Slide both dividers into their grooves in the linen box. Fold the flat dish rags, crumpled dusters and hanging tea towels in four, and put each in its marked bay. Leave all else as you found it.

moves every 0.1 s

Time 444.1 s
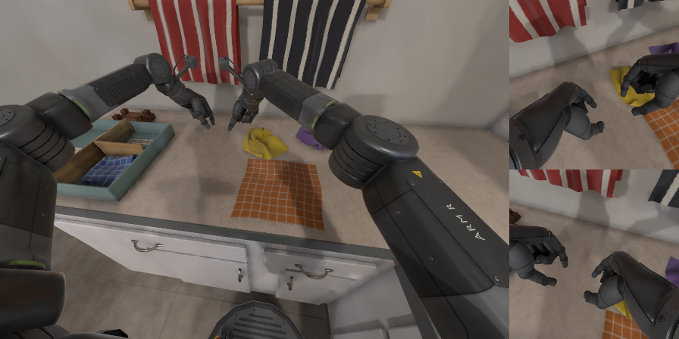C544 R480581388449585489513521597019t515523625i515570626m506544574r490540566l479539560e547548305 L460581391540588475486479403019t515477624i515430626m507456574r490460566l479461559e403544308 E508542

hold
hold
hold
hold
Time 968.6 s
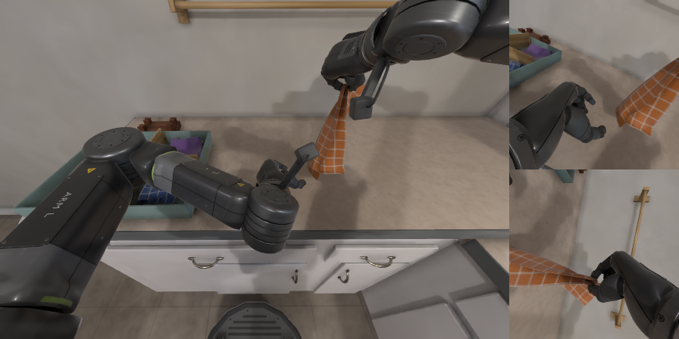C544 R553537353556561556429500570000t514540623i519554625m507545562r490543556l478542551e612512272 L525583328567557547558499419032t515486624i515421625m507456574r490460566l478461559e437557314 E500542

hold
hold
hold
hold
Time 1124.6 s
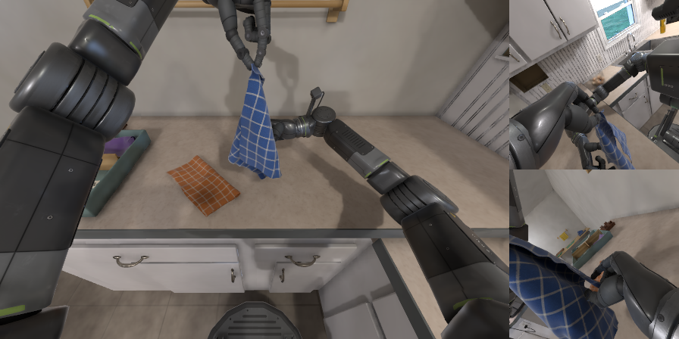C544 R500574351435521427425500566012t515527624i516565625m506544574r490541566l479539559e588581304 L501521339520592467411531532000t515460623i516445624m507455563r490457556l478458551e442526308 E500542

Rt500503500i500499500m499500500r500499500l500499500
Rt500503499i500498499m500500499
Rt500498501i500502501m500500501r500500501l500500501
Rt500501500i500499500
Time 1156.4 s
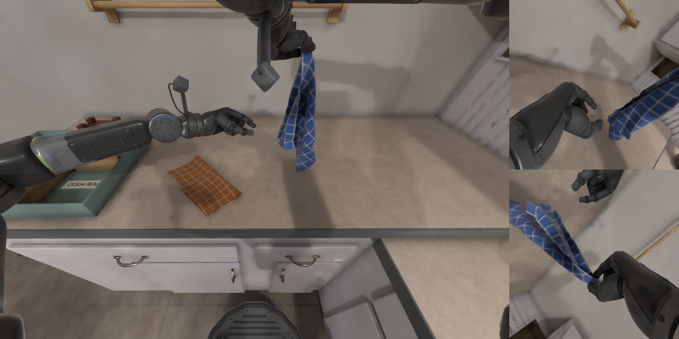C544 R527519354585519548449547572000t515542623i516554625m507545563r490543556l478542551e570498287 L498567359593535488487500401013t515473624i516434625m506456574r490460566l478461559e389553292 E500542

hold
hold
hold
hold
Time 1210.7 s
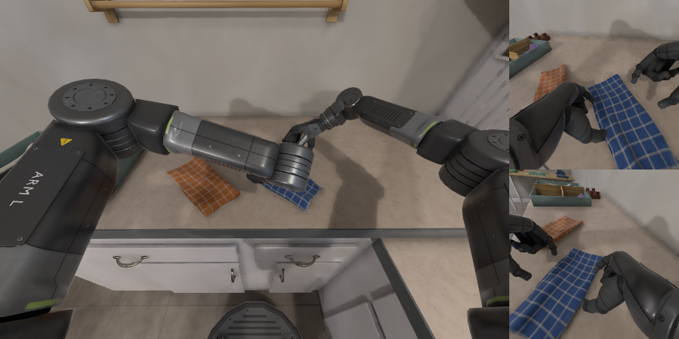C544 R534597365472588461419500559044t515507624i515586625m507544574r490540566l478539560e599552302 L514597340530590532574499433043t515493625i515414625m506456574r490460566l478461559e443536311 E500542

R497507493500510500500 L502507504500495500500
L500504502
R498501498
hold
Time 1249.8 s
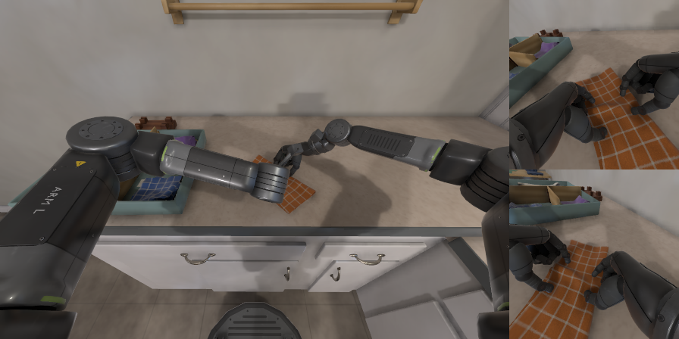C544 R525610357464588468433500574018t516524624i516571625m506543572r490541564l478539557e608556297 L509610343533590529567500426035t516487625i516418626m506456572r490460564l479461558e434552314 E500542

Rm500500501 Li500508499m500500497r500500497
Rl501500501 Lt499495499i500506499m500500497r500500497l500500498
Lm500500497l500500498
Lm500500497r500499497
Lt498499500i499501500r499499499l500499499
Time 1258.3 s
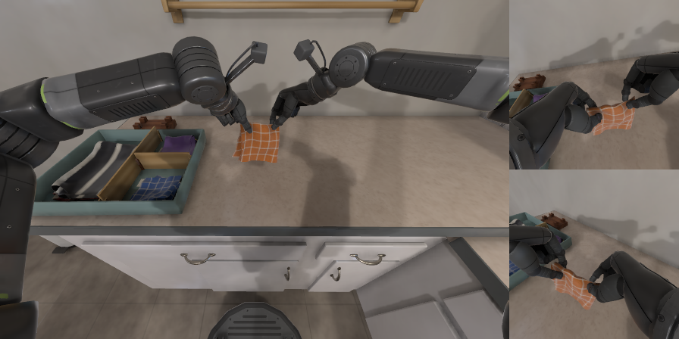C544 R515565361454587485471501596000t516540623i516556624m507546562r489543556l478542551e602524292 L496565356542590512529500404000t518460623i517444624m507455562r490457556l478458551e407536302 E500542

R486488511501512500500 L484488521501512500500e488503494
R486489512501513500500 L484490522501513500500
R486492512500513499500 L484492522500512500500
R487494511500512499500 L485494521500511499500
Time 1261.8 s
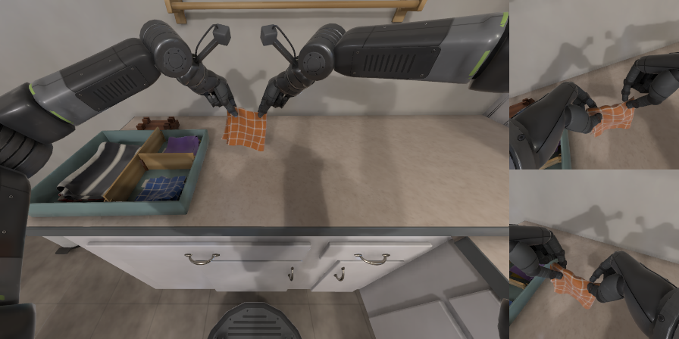C544 R505561371451587500500500600000t515540623i516556624m507546562r489543556l478542551e586513293 L485560371543590500500500400000t518460623i518444624m507455562r490457556l478458551e401541300 E500542

B501547500
B501553499
Lt499484493 B501558499
B501562499
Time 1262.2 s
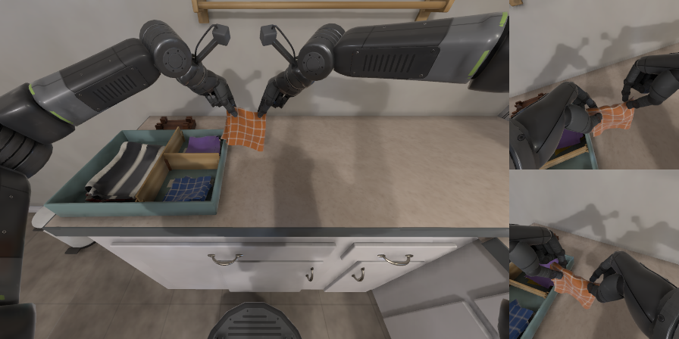C544 R506561371452588500500500600000t515540623i516556624m507546562r489543556l478542551e588513293 L486560371544590500500500400000t518460623i518444624m507455562r490457556l478458551e403541301 E500542

B501562500
B501560500
B501558500
B500554500
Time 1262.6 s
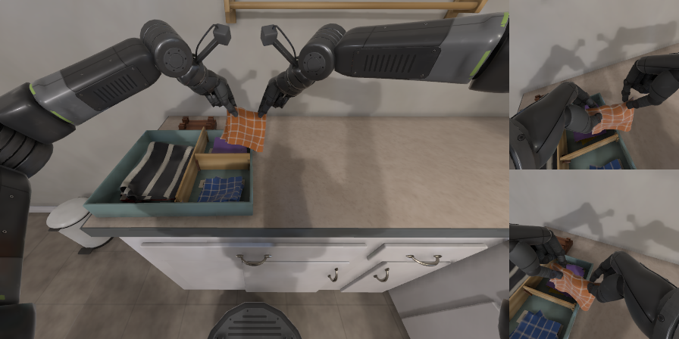C544 R506561371452588500500500600000t515540623i516556624m507546562r489543556l478542551e589513293 L486560371544590500500500400000t518460623i517444624m507455562r490457556l478458551e404541301 E500542

B500547500
B501539500
B501529500
R504499500 B500519500
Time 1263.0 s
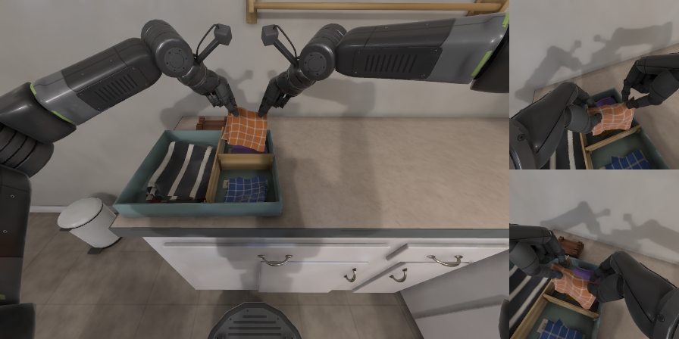C544 R507560371452588500500500600000t515540623i516556624m507546562r489543556l478542551e591513293 L487560371544590500500500400000t518460623i517444624m507455562r490457556l478458551e405541301 E500542

B500508500
hold
hold
hold
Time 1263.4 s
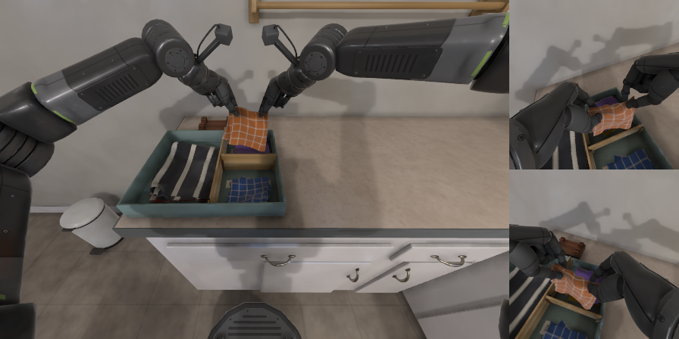C544 R506560371452588500500500600000t515540623i516556624m507546562r489543556l478542551e589513293 L486560371544590500500500400000t518460623i517444624m507455562r490457556l478458551e404541301 E500542

hold
hold
hold
hold
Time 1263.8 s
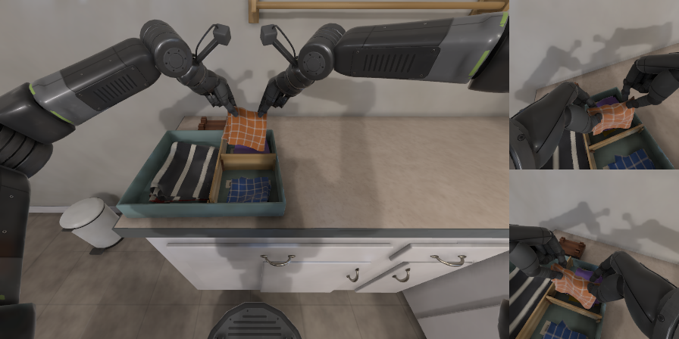C544 R506560371452588500500500600000t515540623i516556624m507546562r489543556l478542551e589513293 L486560371544590500500500400000t518460623i518444624m507455562r490457556l478458551e404541301 E500542

hold
hold
hold
hold
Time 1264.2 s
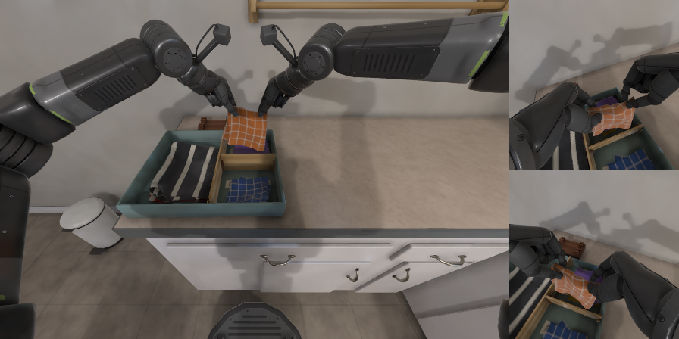C544 R506560371452588500500500600000t515540623i516556624m507546562r489543556l478542551e588513293 L486560371544590500500500400000t518460623i518444624m507455562r490457556l478458551e403541301 E500542

R501502498 L501503499
R502505498 L502509499
R504510497 L502515499
R504512495 L502518498
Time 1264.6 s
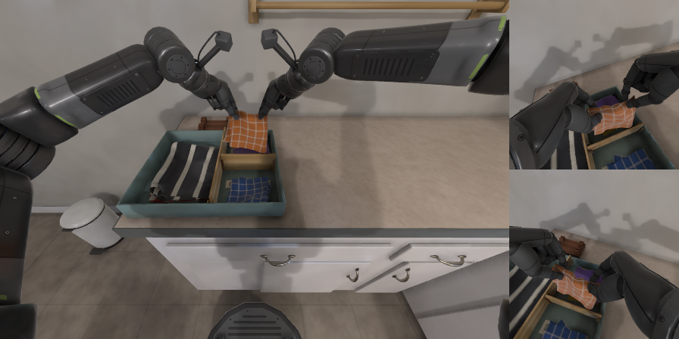C544 R506562371452588500500500600000t515540623i516556624m507546562r489543556l478542551e589514293 L486563371544590500500500400000t518460623i518444624m507455562r490457556l478458551e403542301 E500542

R503516491501500501500 L501520494501500500500
R501517486503500501500 L501521489502500500500
R500519482504500500500 L500519483504500500500
R500518479505500499500e510502496 L500518478505500500500
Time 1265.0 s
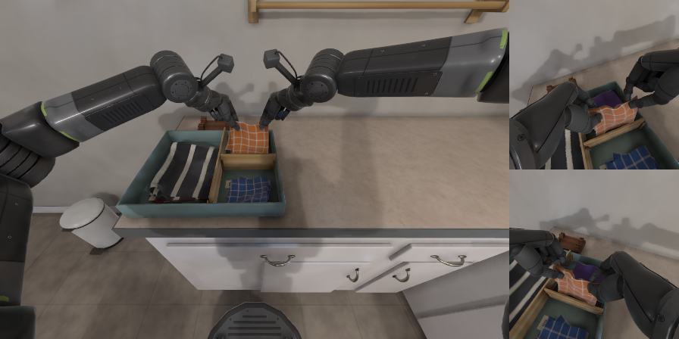C544 R507569366451587503500497600000t515540623i516556624m507546562r489543556l478542551e591513292 L487572368544590502500503400000t518460623i518444624m507455562r490457556l478458551e400546299 E500542

R500518477505500500500 L500517476506500500500
R500516477506500500500 L500516477505500500500
R500516477506500500500 L501515477505500500500
R500514477506500500500 L500513477505500500500e488505491
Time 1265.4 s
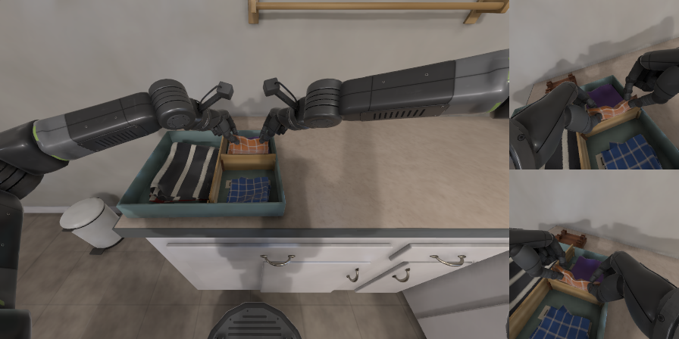C544 R507576359452587509500490599000t515540623i516556624m507546562r489543556l478542551e596515291 L486578360544589509500510401000t518460623i517444624m507455562r490457556l478458551e394550296 E500542

R500514476505499500500 L500513476506500500500
R501513475505500500500 L500513475505500500500
R500512475505500500500e510510500 L501513474505501500500i502517493
R500512475505500500500 L501512475505501500500
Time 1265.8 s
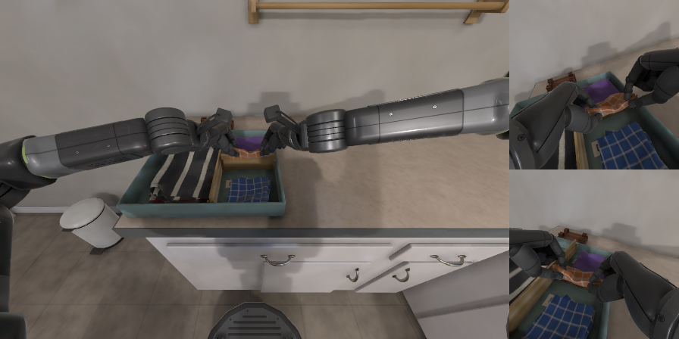C544 R507582350452586515500483598000t515540623i516556624m507546562r489543556l478542551e600519291 L487584351544588516500517402000t518460623i517444624m507455562r490457556l478458551e390553293 E500542

R500511475505500500500 L500511476505500500500
R500511475504500500500 L500511475504500500500
R500511475503500500500 L500511475503500501500
R500512475503500500500e504508503 L500511475503500501500
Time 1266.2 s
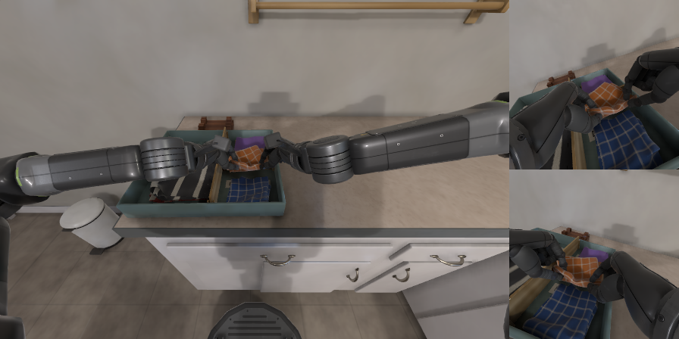C544 R507586341452585520500477597000t515540623i516556624m507546562r489543556l478542551e603524292 L487588342544587521500523403000t518460623i517444624m507455562r490457556l478458551e388557291 E500542

R500511477 L500511477
R500511479502500500500 L500511479502500500500
R500509483 L500509483e499504498
R500506487 L500507487
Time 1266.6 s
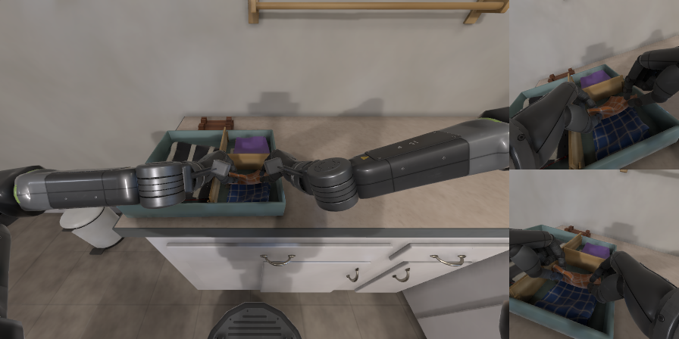C544 R507591333452584523500474597000t515540623i516556624m507546562r489543556l478542551e603527293 L486593334544587523500526403000t518460623i517444624m507455562r490457556l478458551e387560290 E500542

R500503493 L501503493
hold
hold
L500499499
hold
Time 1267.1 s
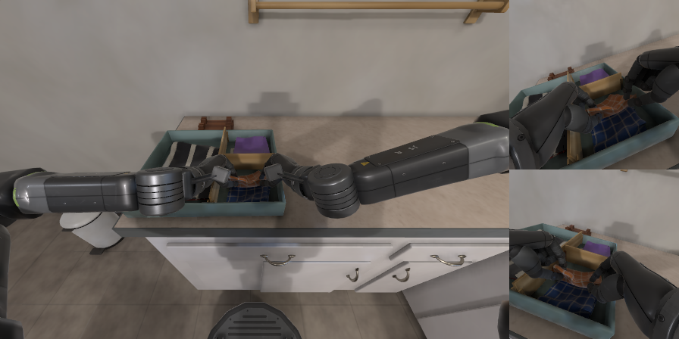C544 R507592331452585523500474597000t515540623i516556624m507546562r489543556l478542551e603528294 L486594332544587523500526403000t518460623i517444624m507455562r490457556l478458551e386560290 E500542

hold
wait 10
R500502497 L500501498
R500504496501499500500 L500503497
R500506496 L499503496
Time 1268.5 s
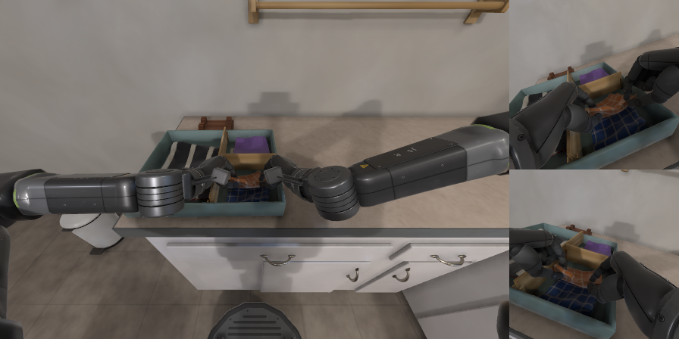C544 R507593331451584523500474597000t515540623i516556624m507546562r489543556l478542551e603529294 L486594332544587523500526403000t518460623i517444624m507455562r490457556l478458551e386561290 E500542

R500505497 L499502497t499484494
Rt501505499i501495499 L500501498t499485494i502516493
Lt499486494i502515494
Rt500502499i500497499m500499503r500499502l500499501 Lt499490496i501511496m500500502r500501502l500501501
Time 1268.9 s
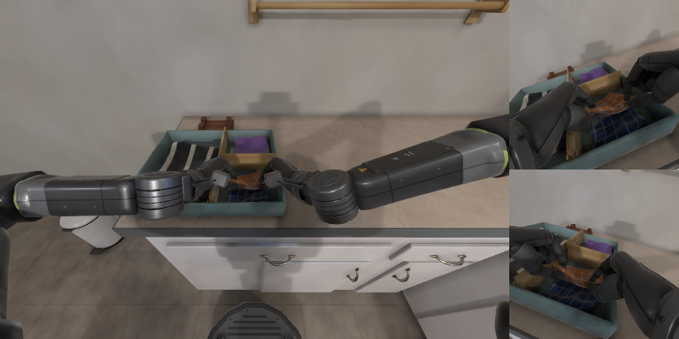C544 R507594330451584523499474596000t515540624i517556625m507546562r489543556l478542551e603530295 L486595331544587523500526403000t518460623i517444624m507455562r490457556l478458551e386561289 E500542

Rt500496500i499502500r500500504l501498505 L500498499t497500500i499501500m500501507r500502506l501502505
R501498499t500492501i499506501m499498510r500498508 Lt497507501i498494501
Rm499499506r500499505 L500497499t497508501m500501509r500501508
R500496499499500500500t500492501i499507501l500500502 L500497498t498511501i498491501l500500502
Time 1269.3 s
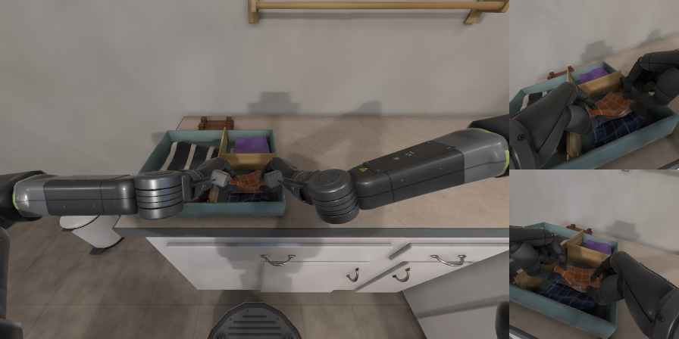C544 R507594330451584523499474596004t515533624i516561625m506543571r490541563l479540556e603530294 L486595331544587523500526403004t515467624i516439625m507456571r490460564l479460556e386561289 E500542

R500496499t499496500i499503500m500500502r500500502l500500502 L500496498499500500500t499505501i499496501m500501504r500501503l500500502
R500495499498500500500t500495500i500504500m500500502 L500496498t500505500i500495500m500500502r500500502
R500496498498500500500t500498500i500501500m500500502r500500502l500500502 L501495499498500500500t500501500i500498500r500500501l500500502
R500496498t500496500i500504500m500500502 L501496499t500503500i500497500
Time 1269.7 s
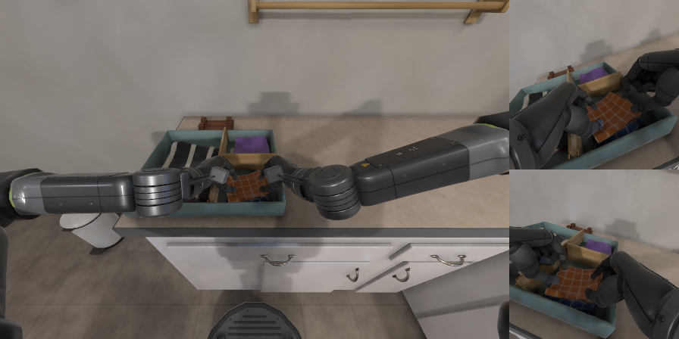C544 R507592330451585521500476597011t515529624i516565625m506544573r490541565l478540558e603528294 L486593331544587521500524403012t515472624i515435626m507456574r490460566l478460558e386560289 E500542

R500496498499500500500m500500502r500499501 L500496499499500500500
Rt500498500l501499501 L500498499499500500500l501501501
Rr500499501
hold
hold
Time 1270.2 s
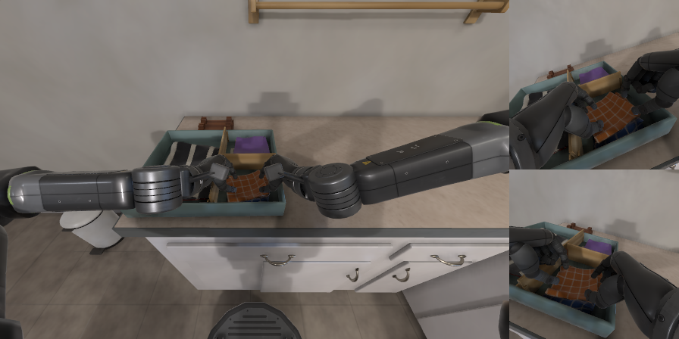C544 R507592330451585520500477597015t515526624i515568625m506544574r490540566l479539559e603528293 L486593331544588520500523403014t514474624i515433626m507456575r490460566l479461559e386559289 E500542

R501495500498500500500t500499500e500492496 L500494500499500500500t501501500i500498500
R502490501496500500500t500497500i499503500e501486492 L499489500497500500500
R503484502495500500500 L498483501495500500500t501503500i500496500
R503482502494501500500 L497480502493500500500t500502500i500499500
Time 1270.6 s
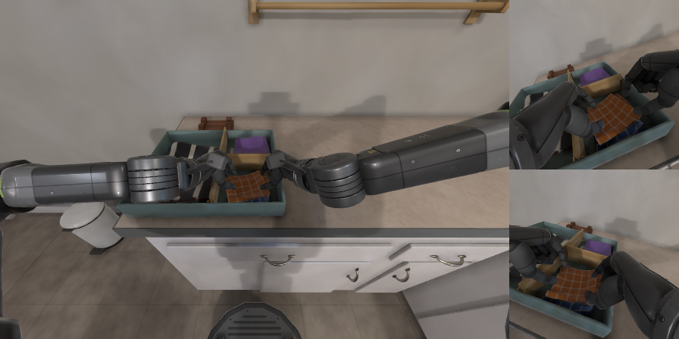C544 R507588330452586516500482598018t515524624i515570625m506544574r490540566l479539559e604524291 L486589331544588516500518402017t515475624i515430626m507456575r490460566l479461559e386557289 E500542

R504480503493501500500t500496500i500504500 L496478503493500500500t500505500i500496500
R505479504493500500500t500498500i500502500 L496478503494500500500t500502500i500499500
R507480506494500500500t500495500i500505500 L494479504494500500500t500506500i500494500
R509481507494500500500t500498500i500502500e505485484 L493480506494500500500t500501500i500499500e497486495
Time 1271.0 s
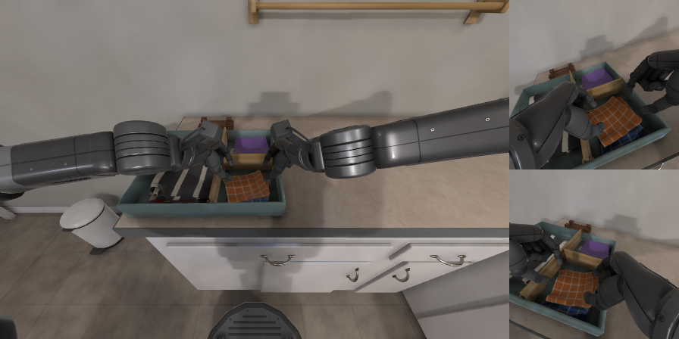C544 R509581332452587508500491600024t515520624i515574625m506544574r490540566l479539559e605518285 L484581333544589508500509400023t515480624i515427626m507456575r490460566l479461559e385552288 E500542

R511482508495500500500t500494500i500506500e505487484 L490481507495500500500t500506500i500494500
R512483509495500500500t500498500i500502500 L489482508496500500500t500501500i500499500
R514483511496500500500t500494500i500506500 L486482510496500500500t500506500i500494500
R515484512496500500500t500498500i500501500 L486484511496500500500t500501500i500499500
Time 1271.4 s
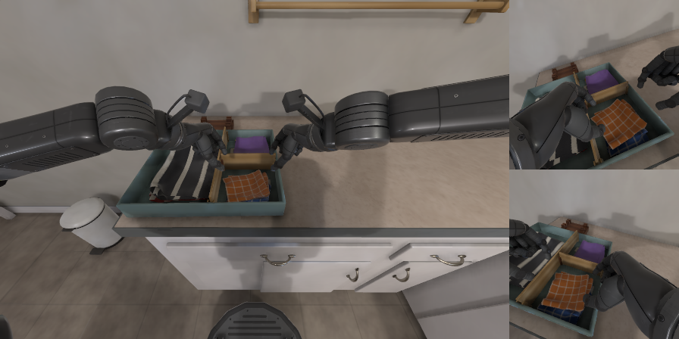C544 R514574336451587503500497600031t514516624i515579625m506544574r490540566l479539559e608514280 L479574336544590503500503400029t515484625i515423626m507456575r490460566l479461559e384548286 E500542

R516487513t501494500i500506500 L485486512497500500500t500506500i500494500
R515489512498500500500t501498500i500501500 L485488511498500500500t500501500i500499500
R514492511t500495500i500505500 L487491510t500506500i500494500
R510494507499500500500 L490494507499500500500
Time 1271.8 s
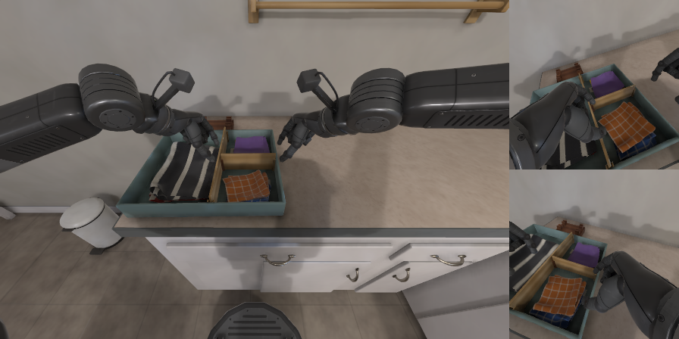C544 R520571341451587500500500600037t515511624i515582625m506544574r490540566l479539559e611515277 L473570340544590501500501400036t515488625i515418626m507456575r490460566l479461559e382547284 E500542

R506496504t500497500
L498498500
hold
hold
hold
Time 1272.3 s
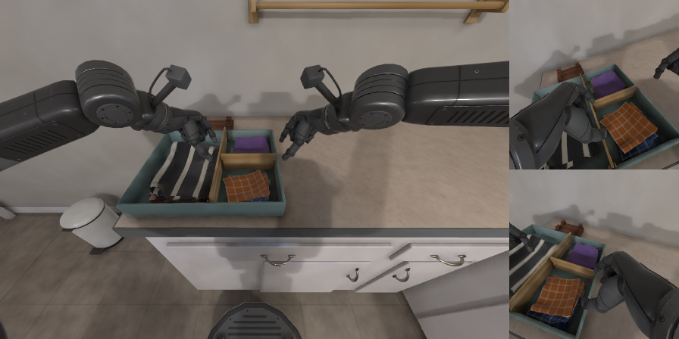C544 R521570341451587500500500600040t515509624i515584625m506544574r490540566l479539559e611515277 L472570341544590500500500400039t515490625i515416626m507456575r490460566l479461559e382547283 E500542

R504497496t500499500i500501500 L497496497t500502500i500499500
R508494494500500499500t500497500i500502500e504497492 L494493495500500501500t500503500i500497500
R512489491500500498500t500497500i500503500 L491489492t500503500
R515487489500500497500 L489487489500500502500t500503500i500496500
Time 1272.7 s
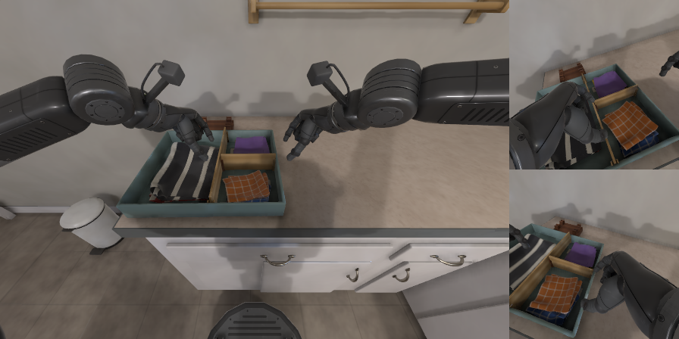C544 R524568339453588500500500600043t515507624i515587625m506544574r490540566l479539559e613515274 L470568339543590500500500400043t515493625i515413626m507456575r490460566l479461559e380546281 E500542

R518485487500500497500t500496500i500504500 L486485487500500503500t500504500i500496500
R520484486500499497500t500497500 L485484486500500503500t500504500i500496500
R521483486500499497500t500495500i500505500 L484484486500500503500t500505500i500496500
R521483486500500496500t500497500i500503500e516511485 L484483486t500504500i500496500
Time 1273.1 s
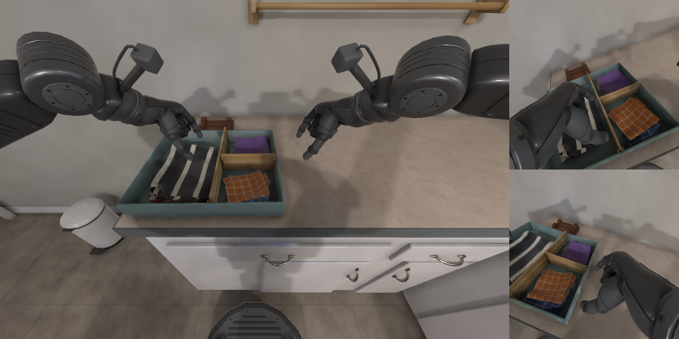C544 R532562335456590500500500600050t515503624i515591626m506544574r490540566l479539559e619516267 L464562334540592500500500400051t515498625i515408626m507456575r490460566l479461559e378544277 E500542

R521483486500500496500t500495500i500505500 L484483487500500502500t500505500i500496500
R521484487500500496500t500497500i500503500 L484483487500500503500t500504500i500496500
R521483487500500496500t500494500i500505500 L485483487500500503500t500504500i500496500
R520483487500500496500t500497500i500503500 L485483487500500503500t500504500i500496500
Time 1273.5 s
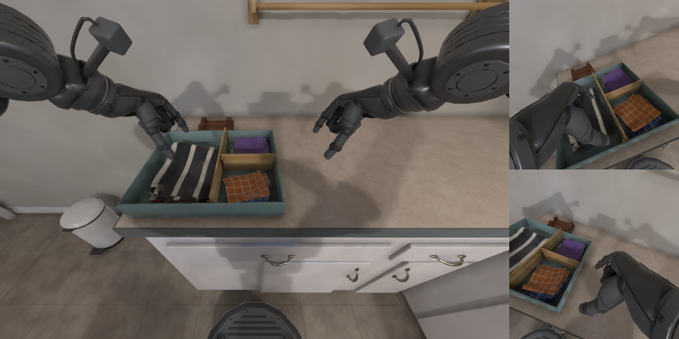C544 R540556330461592500500500600058t515497624i515597626m506544574r490540566l479539559e624520261 L457556330537593501500501400059t515503625i515403626m507456575r490460566l479461559e375543272 E500542

R520483487500500497500t500494500i500505500 L484484487t500504500i500496500
R521484487500500497500t500497500i500503500e510513489 L484484487500500502500t500504500i500497500
R521484487500500497500t500495499i500504499 L484484487499500503500t500504499i500497499
R520484487500499496500 L485484487t500504499i500496499
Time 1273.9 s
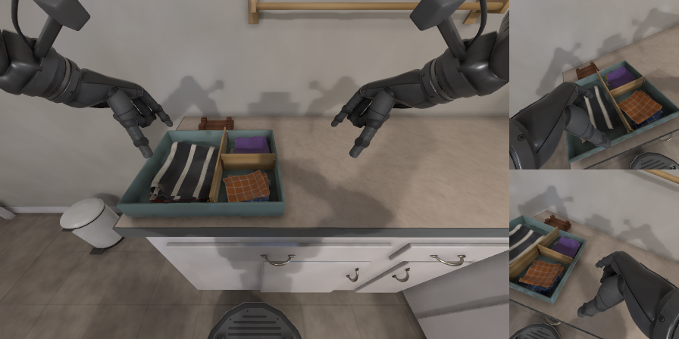C544 R548550325465594501500499600065t515492624i515600625m506544574r490540566l479539559e628524256 L451550325534594500500500400066t515509624i515399625m507456575r490460566l479461559e373542268 E500542

R519484488499499496500t500496499i500504499 L485484488500500503500t500503499i500496499e496494488
R518485489499500497500t500498500i500504499e506510494 L486485489t500501500i500499500
R514488491500500498500t500497499i500506498 L488488491500500502500t500502499i500498499
R511492493500500498500 L491491494
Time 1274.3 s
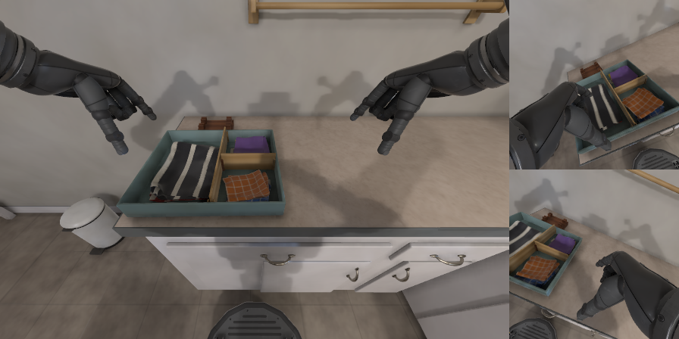C544 R554545321468595500500500600070t515489623i515603625m506544574r490540566l479539559e630527253 L447545321532595501501501400070t515511623i515396624m507456575r490460566l479461559e371540264 E500542

R506495497 L495495497
Li500499500
R500499500
hold
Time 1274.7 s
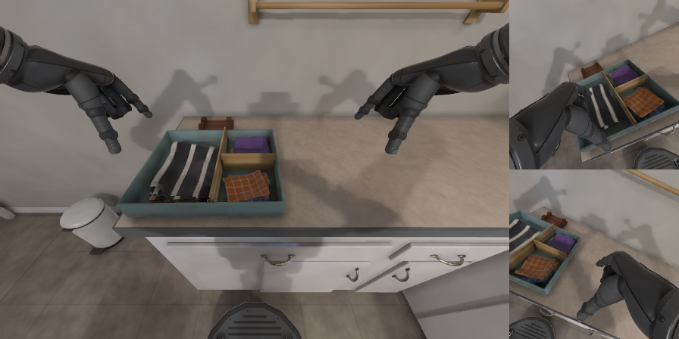C544 R556544320469595500500500600071t515488623i515604624m506544574r490540566l479539559e631528252 L445544320531595500500500400072t515512623i515394623m507456575r490460566l479461559e371540263 E500542

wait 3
R500499502 L500500501
hold
hold
L500499501
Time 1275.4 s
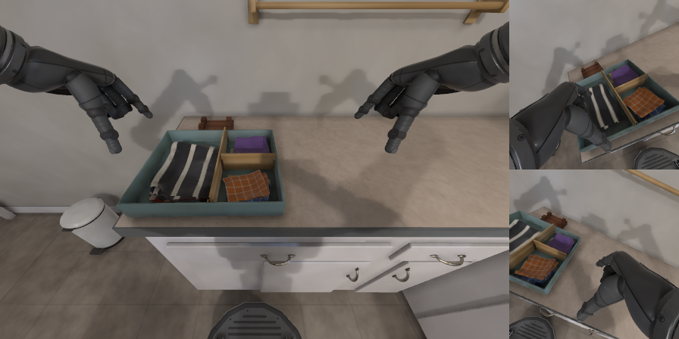C544 R556544320469595500500500600071t515488623i515604624m506544574r490540566l479539559e631528253 L445544320531595500500500400072t515512623i515394624m507456575r490460566l479461559e371540263 E500542

hold
hold
hold
hold
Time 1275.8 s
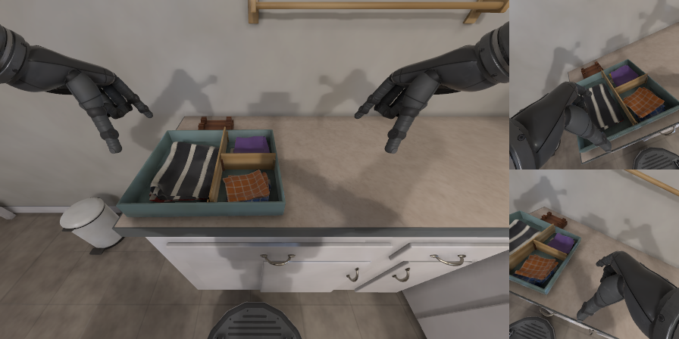C544 R556544320469595500500500600071t515488623i515604624m506544574r490540566l479539559e631528253 L445544320531595500500500400072t515512623i515394624m507456575r490460566l479461559e371540263 E500542

hold
hold
